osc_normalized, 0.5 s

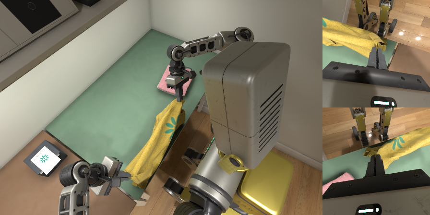R 323 -159 960, -37 33 -87, 8 94 32, 2. L 306 238 939, -35 -35 -87, -17 94 -31, 3. Base. Camera 137 228 1595, 31 -41 -86, -81 -58 -2

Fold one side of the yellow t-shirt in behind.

[-0.127, -0.004, 0.107, -0.010, 0.066, -0.025, 1.00, -0.127, -0.001, 0.094, 0.002, 0.062, 0.008, 1.00, 0.000, 0.000, 0.000]
